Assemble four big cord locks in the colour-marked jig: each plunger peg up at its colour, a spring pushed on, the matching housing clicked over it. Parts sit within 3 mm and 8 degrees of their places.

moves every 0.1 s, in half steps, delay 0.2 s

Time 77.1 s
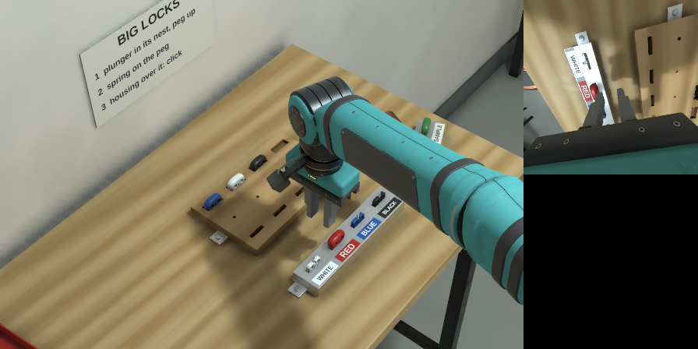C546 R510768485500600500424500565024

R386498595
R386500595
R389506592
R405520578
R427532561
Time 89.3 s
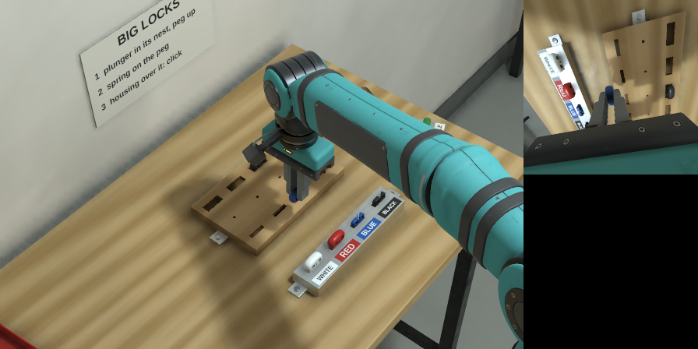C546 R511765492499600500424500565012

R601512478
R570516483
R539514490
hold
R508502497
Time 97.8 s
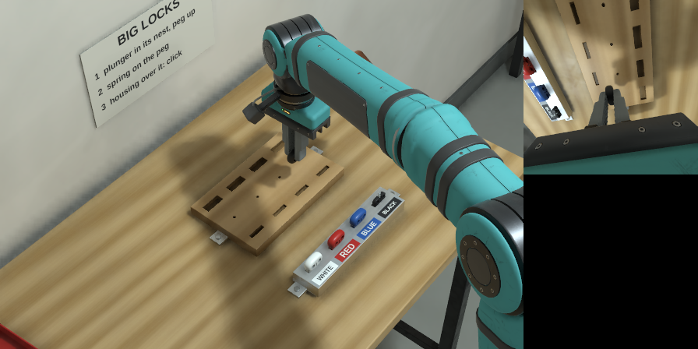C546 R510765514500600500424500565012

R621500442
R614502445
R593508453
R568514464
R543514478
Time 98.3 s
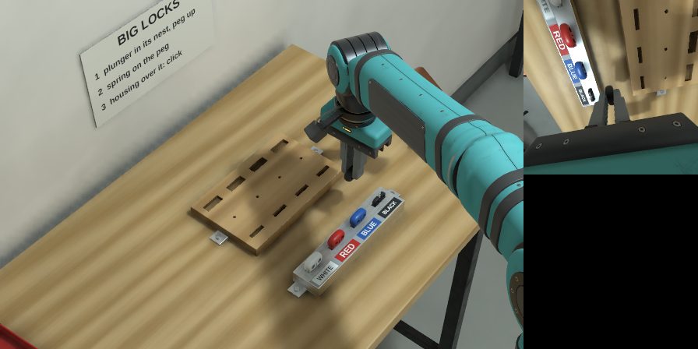C546 R533766503500600500424500565012

hold
hold
hold
hold
hold
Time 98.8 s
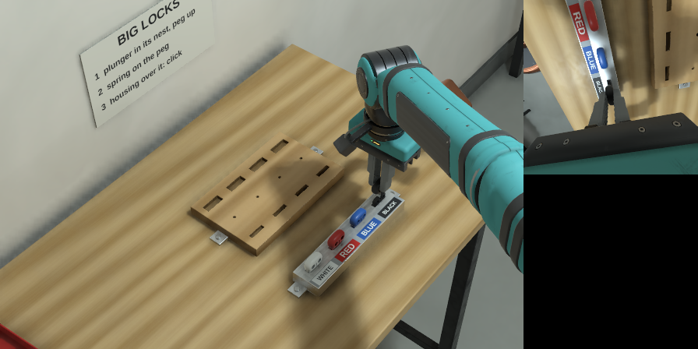C546 R540768499500600500424500565012

R499506498
R499514498
R499520498
R501520497
R501520497
R501520497
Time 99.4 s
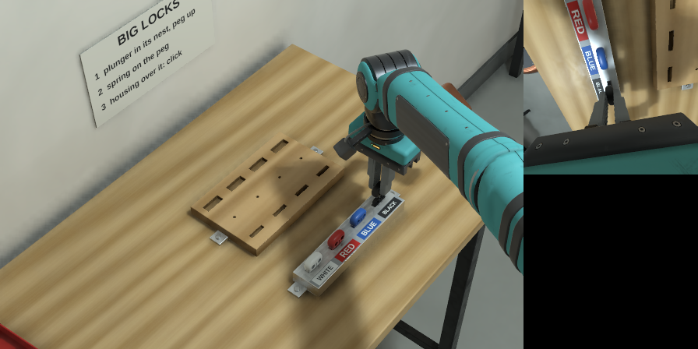C546 R540771499500600500424500565012

R499518498
R499516498
hold
hold
hold
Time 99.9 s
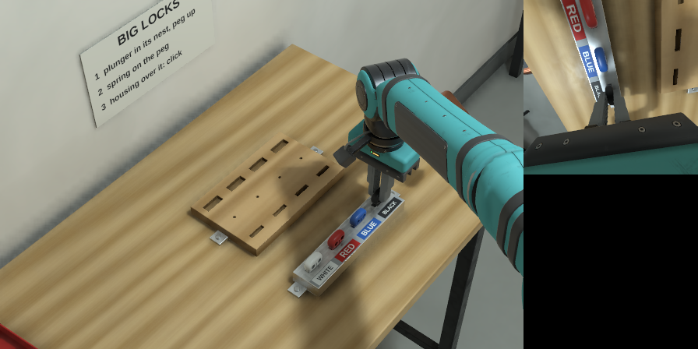C546 R540774499500600500424500565012

R501508497
R501514497
R501520497
R499524498
R499524498500500500500
hold
R499516498
R499506498
R501498497
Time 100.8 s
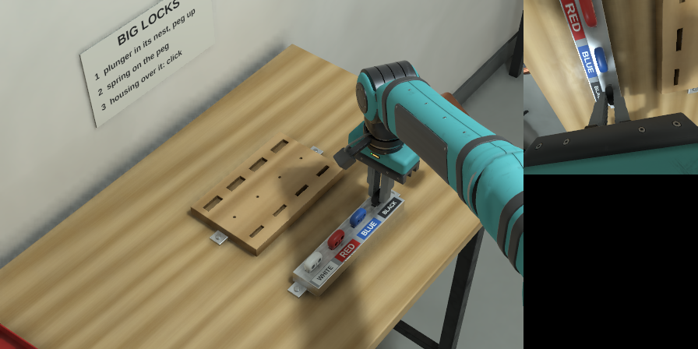C546 R540775499500600500424500565012

R502492499
R502490499
hold
hold
hold
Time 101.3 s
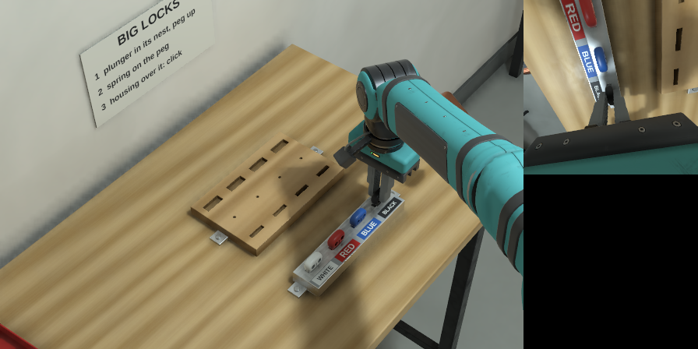C546 R540774499500600500424500565012

hold
R499500498
R499502498
R499504498
R499504498500500500518
hold
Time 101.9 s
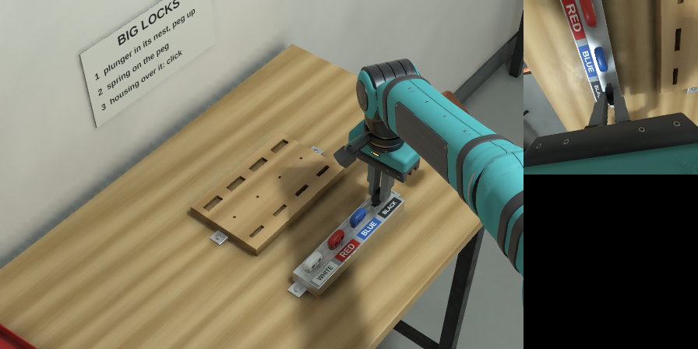C546 R540774499500600500424500565012

hold
hold
R501496497
R501484497
R501468497500500500530
R499438498
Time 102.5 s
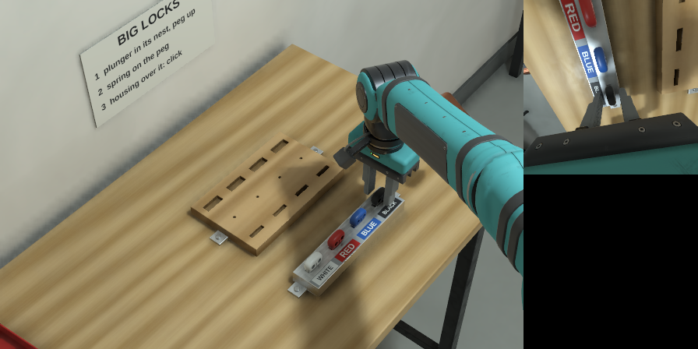C546 R540775499500600500424500565030

R499410498
R499384498
R499372498
R501388497
R501414497
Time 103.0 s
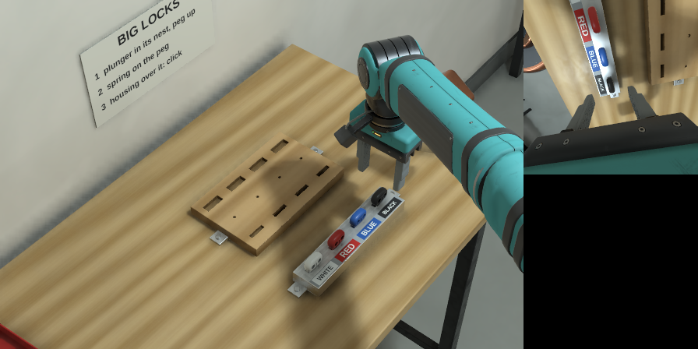C546 R540758499500600500424500565060

R501450497
R499474498
hold
hold
hold
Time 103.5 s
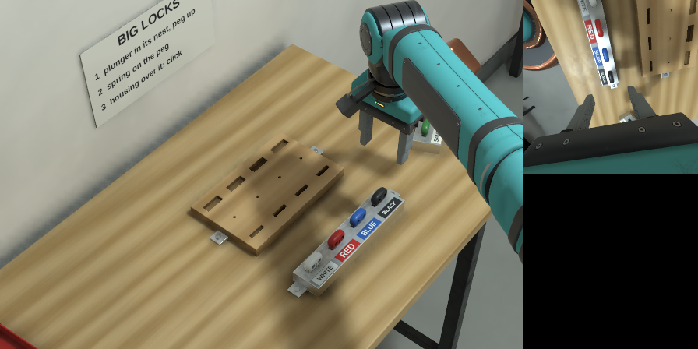C546 R540747499500600500424500565060

hold
hold
hold
hold
hold
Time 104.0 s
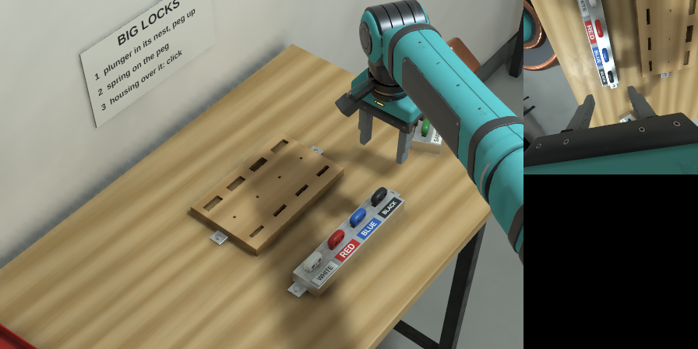C546 R540747499500600500424500565060

hold
hold
hold
hold
hold
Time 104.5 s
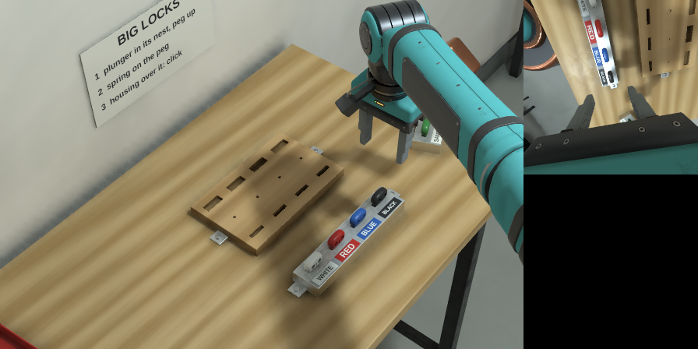C546 R540747499500600500424500565060

done
